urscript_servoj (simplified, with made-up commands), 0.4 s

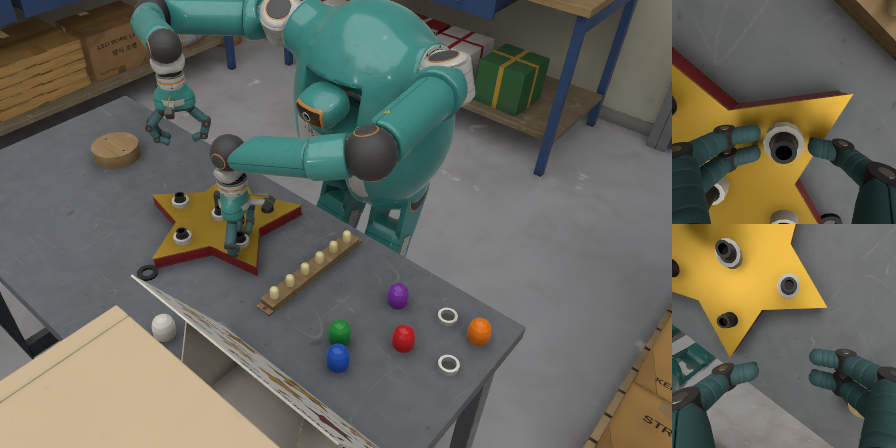R joints 68 74 -44 125 94 -99 108, 370 -245 144, 1 1 -100, 74 -68 0, 48, tips 0 -33 129, 12 32 131, -12 32 131. L joints 97 35 -89 94 -88 74 111, 439 17 35, -1 0 -100, 84 54 0, 45, tips 0 32 130, 12 -30 130, -12 -30 131. Torso joints 478. Base. Camera 1048 808 948, -57 -49 -66, -66 75 1
right: servoj([1.1887, 1.2920, -0.7746, 2.1762, 1.6449, -1.7238, 1.8876])
right: rq_move(158)
right: set_thumb([0.000, -0.033, 0.129])
right: set_index([0.012, 0.032, 0.131])
right: set_middle([-0.012, 0.032, 0.131])
left: servoj([1.6991, 0.6087, -1.5512, 1.6319, -1.5312, 1.2972, 1.9363])
left: rq_move(164)
left: set_thumb([0.000, 0.032, 0.130])
left: set_index([0.012, -0.030, 0.130])
left: set_middle([-0.012, -0.030, 0.131])
set_torso([0.478])
set_base([0.000, 0.000, 0.0000])

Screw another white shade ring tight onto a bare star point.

right: rq_move(157)
right: set_index([0.012, 0.032, 0.130])
right: set_middle([-0.012, 0.032, 0.130])
left: servoj([1.7179, 0.6087, -1.5753, 1.6315, -1.5144, 1.2776, 2.8237])
left: rq_move(188)
left: set_thumb([0.000, 0.025, 0.130])
left: set_index([0.012, -0.025, 0.130])
left: set_middle([-0.012, -0.024, 0.130])
